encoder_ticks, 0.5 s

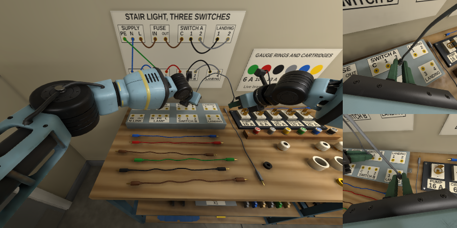R joints 129 61 -103 108 75 -49 35, 607 -273 149, 61 25 -75, 35 -93 -3, 12. L joints 120 0 -103 61 75 -43 37, 689 -108 106, 56 -39 -73, -57 -82 0, 12. Torso joints 412. Base. Head 0 42. Camera 195 0 465, 74 0 -67, 0 -100 0
3519,2740,874,3279,2898,1487,2444,12,3415,2045,880,2740,2903,1553,2472,12,412,0,0,2048,2049,2525

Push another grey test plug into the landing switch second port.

3512,2736,877,3256,2898,1496,2432,0,3396,2023,883,2693,2908,1564,2445,0,412,0,0,2048,2048,2525
